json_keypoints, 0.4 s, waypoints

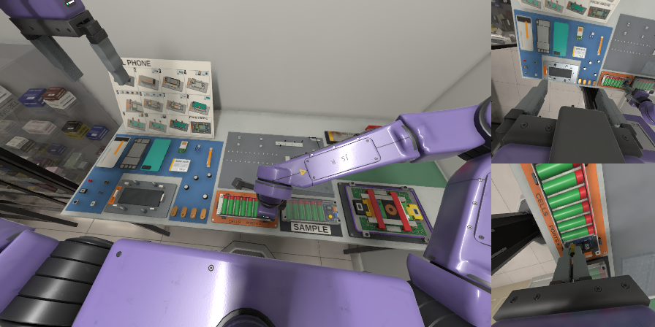R 276 -33 861, 0 0 -100, 100 -7 0, 9. L 406 347 1198, 0 0 -100, 0 -100 0, 94. Base. Head 7 58. Camera 118 9 1382, 53 6 -85, 12 -99 0
{"right": {"points": [275.4, -32.5, 981.0, 261.0, -31.9, 860.9, 290.1, -34.1, 861.0]}, "left": {"points": [406.1, 346.8, 1318.3, 406.1, 289.9, 1198.3, 406.1, 403.9, 1198.4]}, "base": [0.0, 0.0, 0.000], "head": [0.124, 1.011]}

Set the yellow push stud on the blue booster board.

{"right": {"points": [275.4, -32.3, 977.4, 265.3, -31.5, 857.4, 285.3, -33.0, 857.4]}, "left": {"points": [406.2, 346.3, 1318.4, 406.2, 289.4, 1198.4, 406.2, 403.4, 1198.4]}}
